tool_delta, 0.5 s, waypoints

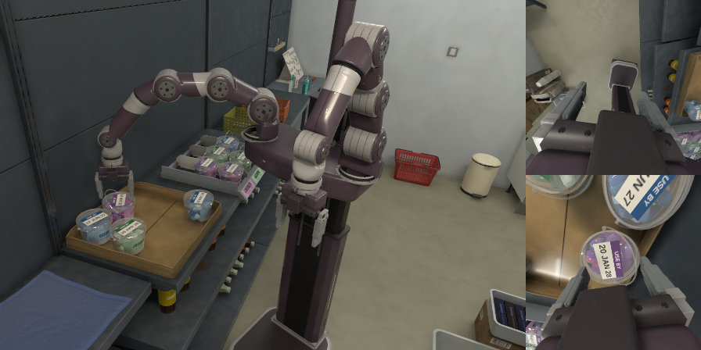R -469 784 1191, 0 100 -1, -97 0 -24, 94. L 134 564 748, 0 100 0, -79 0 61, 94. Base. Camera 905, 4 49 87, 100 -9 0

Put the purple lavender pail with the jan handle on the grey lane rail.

R502479476500500500466 L497501499500500500500 B500500500
